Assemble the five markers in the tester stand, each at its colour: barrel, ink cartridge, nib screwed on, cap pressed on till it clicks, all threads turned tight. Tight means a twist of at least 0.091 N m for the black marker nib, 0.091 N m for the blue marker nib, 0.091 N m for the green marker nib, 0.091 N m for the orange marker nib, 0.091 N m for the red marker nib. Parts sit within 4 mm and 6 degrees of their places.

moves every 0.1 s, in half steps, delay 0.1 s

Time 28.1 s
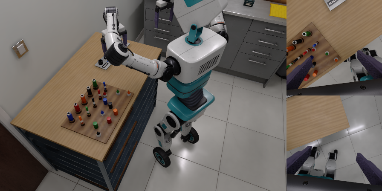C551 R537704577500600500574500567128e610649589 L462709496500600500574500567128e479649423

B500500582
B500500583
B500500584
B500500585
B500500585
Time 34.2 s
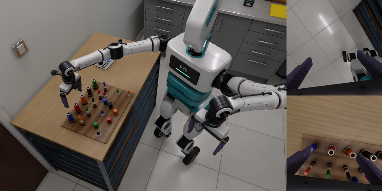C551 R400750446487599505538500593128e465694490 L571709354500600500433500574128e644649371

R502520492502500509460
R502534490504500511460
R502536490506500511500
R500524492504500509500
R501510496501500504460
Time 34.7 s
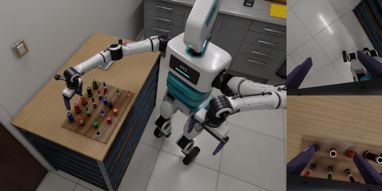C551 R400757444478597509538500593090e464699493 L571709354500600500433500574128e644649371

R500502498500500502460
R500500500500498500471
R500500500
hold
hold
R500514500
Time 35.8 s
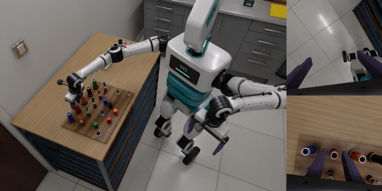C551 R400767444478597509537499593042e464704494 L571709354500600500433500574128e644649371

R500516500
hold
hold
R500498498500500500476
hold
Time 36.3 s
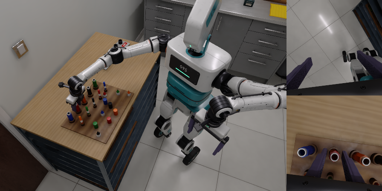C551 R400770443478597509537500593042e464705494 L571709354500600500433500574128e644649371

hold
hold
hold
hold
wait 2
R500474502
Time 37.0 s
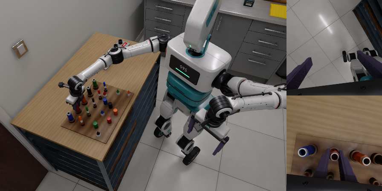C551 R400770443478597509537500593023e464705494 L571709354500600500433500574128e644649371

R500446502
R504420509498502500500
R508406522500504500500
R512408543500508500500
R518424563500512500500
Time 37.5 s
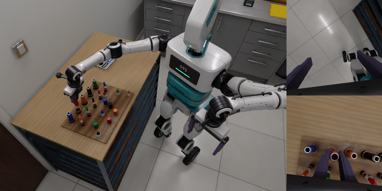C551 R402749448477597509540501592023e462696501 L571709354500600500433500574128e644649371

R524450582500514498500e489496586
R530474596500516498500e491510594
R530494604502520498500
R530506604502520498500
R532512604500520498500
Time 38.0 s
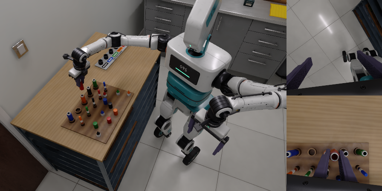C551 R409742474479597513554501584023e461697527 L571709354500600500433500574128e644649371

R532514604500520498500
R532514604500518498500
R533514602500518498500
R533512602500520498500
R531512602500520498500
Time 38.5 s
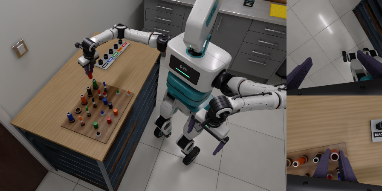C551 R418745502481597516568501573023e470699553 L571709354500600500433500574128e644649371

R531512602500518498500
R531512602500518498500
R531510600500518498500
R531510600500518498500
R533512602500520498500
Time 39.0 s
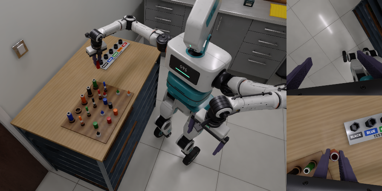C551 R427749530485597519580500561023e486695573 L571709354500600500433500574128e644649371

R533512602500520500500
R531510602502518500500e568488548
R531510600502518500500
R531510600500518500500
R533510602500518498500
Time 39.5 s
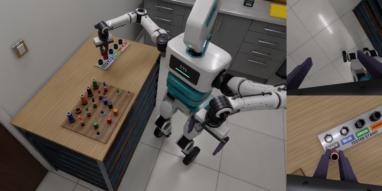C551 R436752558489597521589500545023e506691586 L571709354500600500433500574128e644649371

R531510602500518500500e562492525
R531512600500518500500e557496520
R531510602500518500500e558498518
R531510602502518500500
R531510600502520500500
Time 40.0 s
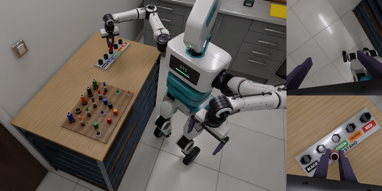C551 R445755586493597523596500529023e522689592 L571709354500600500433500574128e644649371

R533510600500520500500
R531510600500518500500e531504506
R531510602502518500500e524508505
R531512600502518500500e522502502
R530510596502518500500e516500501
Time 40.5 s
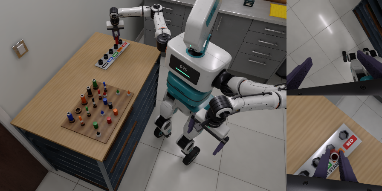C551 R454758614497597523599500511023e531689593 L571710354500600500433500574128e644649371

R524506576502514500500e508504502
R516506552500510500500
R509504526
hold
R500498500
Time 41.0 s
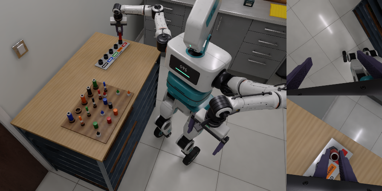C551 R458759626499597524600500503023e532690593 L571709354500600500433500574128e644649371

hold
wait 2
R496506499
R494512501
R496514501502500500500
R500512500
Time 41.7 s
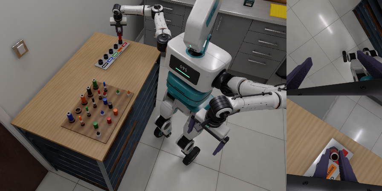C551 R457761627499597524600500504023e531690593 L571709354500600500433500574128e644649371

R500512500
R500514500
R500518500
R500522500
R500524500
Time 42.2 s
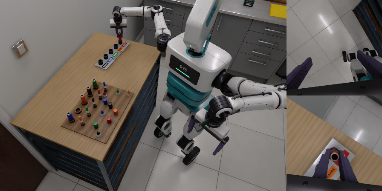C551 R457765627499597525600500504023e531691593 L571709354500600500433500574128e644649371

R500524500
R500518500
R500512500
hold
hold
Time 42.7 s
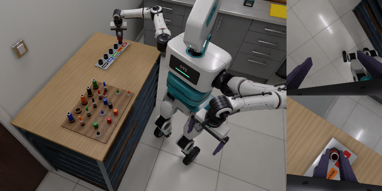C551 R457770627499597525600501504023e530692593 L571709354500600500433500574128e644649371

hold
R500504500498500500513
hold
hold
hold
hold
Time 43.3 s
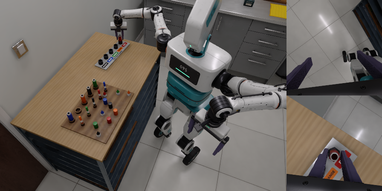C551 R457770627499597524600500504036e530692593 L571709354500600500433500574128e644649371

hold
R500484500e502500500
R500460500e502492500
R498438491500500500506e506486499
R495422476e502480498
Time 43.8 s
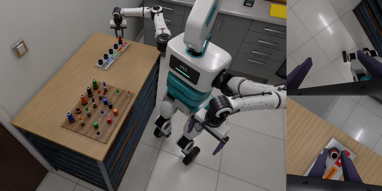C551 R457762626499597524600500504036e531691593 L571709354500600500433500574128e644649371

R485432452
R477466422498498498500
R471494400
R470502396498498500500e470504496
R470500396
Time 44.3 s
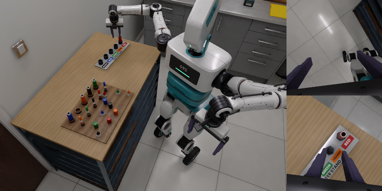C551 R450753604499597523600500505042e526687592 L571709354500600500433500574128e644649371

R470500396498498500500
R470500396496498499500
R469500398496498499500e451512488
R469500398
R470500396498498500500
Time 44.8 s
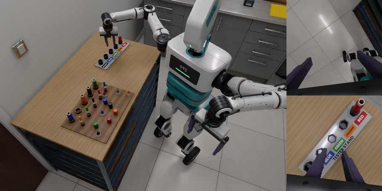C551 R442753576499598522600500506042e513689589 L571709354500600500433500574128e644649371

R472500396496498499500
R470500396
R469502398498498500500
R469502398498496500500
R469500398
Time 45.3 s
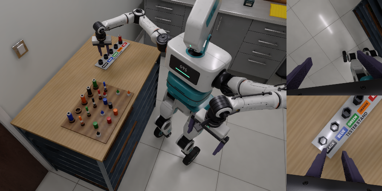C551 R433753547499598520600499509042e494693580 L571709354500600500433500574128e644649371

R471500398498498502500
R470500396496498501500
R470500396
R469500398498498500500
R469500398e444512424
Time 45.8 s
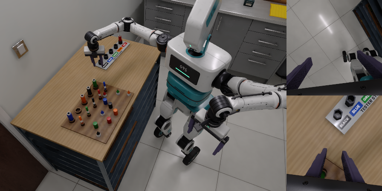C551 R425753519499598518599499510042e476699562 L571709354500600500433500574128e644649371

R470498396498498502500
R470498396498498502500
R471500398498498502500
R469500398498496502500
R470500396
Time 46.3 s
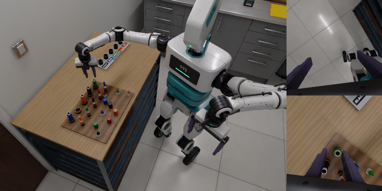C551 R416753491498599516599500512042e464701537 L571709354500600500433500574128e644649371

R470500396496498501500
R469502398
R469502400498498502500
R476512418
R484528450498498502500
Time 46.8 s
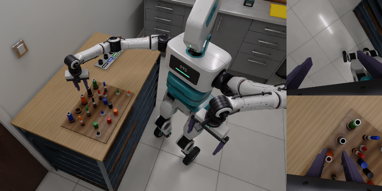C551 R409754464499599514599499513042e461699507 L571709354500600500433500574128e644649371

R492530478
R497516495
R498504500
hold
hold
R500514500
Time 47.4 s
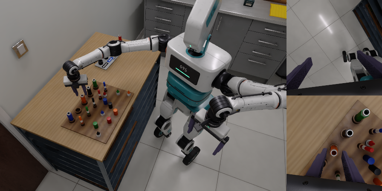C551 R408758461498599514599500514042e462700505 L571709354500600500433500574128e644649371

R500530500
R500542502
R498546502
R498540500500498500500
R500530498
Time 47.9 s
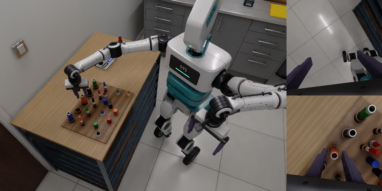C551 R407767461498599514599500514042e462705505 L571709354500600500433500574128e644649371

R500514500
R500504500
hold
R500500500500500500475
hold
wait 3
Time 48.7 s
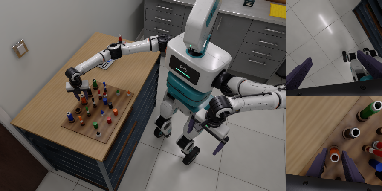C551 R407770461498599514599500515039e462706505 L571709354500600500433500574128e644649371

hold
hold
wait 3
R500474500
R502446502
R504420509
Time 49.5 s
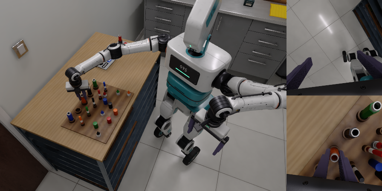C551 R407766461498599514599500515023e462703505 L571709354500600500433500574128e644649371

R506408520
R510410541500502500500
R516424562
R522450582
R526474595500502498500
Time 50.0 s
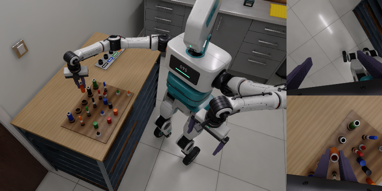C551 R410744472497599513599501514023e461696520 L571709354500600500433500574128e644649371

R527494601
R526508603500502498500
R529514602500504498500
R529512600
R527512601
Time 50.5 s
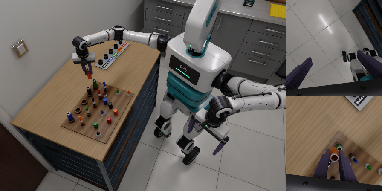C551 R418744500498599513599501512023e468698548 L571709354500600500433500574128e644649371

R527514601500502498500
R527514601
R527512601502502498500
R527512601
R527512599500502500500
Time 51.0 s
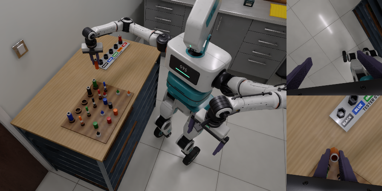C551 R426748528498599514599500510023e483696570 L571709354500600500433500574128e644649371

R527512601500504500500
R527512601e565492554
R527514601
R527512601500502500500
R527512601
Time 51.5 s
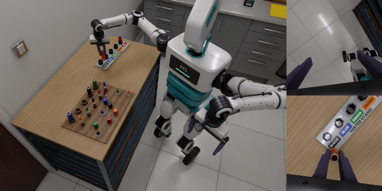C551 R433751555498599514600500509023e501693584 L571709354500600500433500574128e644649371

R527512599500502500500
R527512601e553496523
R527512601500502500500e553504521
R527512601500504500500
R527512601
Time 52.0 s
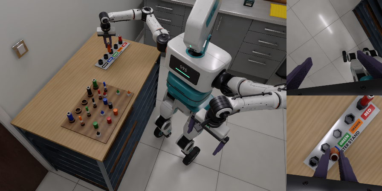C551 R441755583499599513600500507023e517691591 L571709354500600500433500574128e644648371

R527512599502502498500
R524512595502502500500e527504507
R520510575
R514508554
R507506528
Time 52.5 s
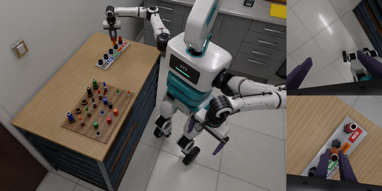C551 R448758607499599513600500505023e524692592 L571709354500600500433500574128e644648371

R503506507
R500504500
R500504500
hold
hold
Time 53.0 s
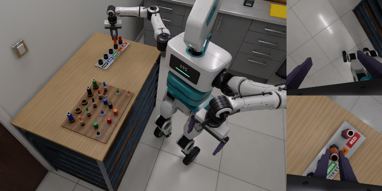C551 R448759610499599514600500505023e524692592 L571709354500600500433500574128e644648371

hold
R500504500
R500510500
R500512500
R500512500
R500512498
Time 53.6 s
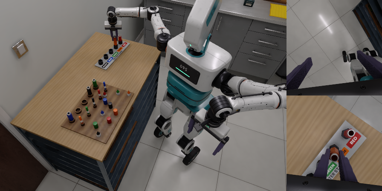C551 R448761610499599514600500505023e524692592 L571709354500600500433500574128e644648371

R500514498
R500518500
R500522500
R500524500
R500524500
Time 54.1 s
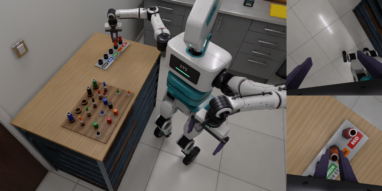C551 R449766609499599514600500505023e524693592 L571709354500600500433500574128e644648371

R500518500
R498512500
Re498506500
hold
hold
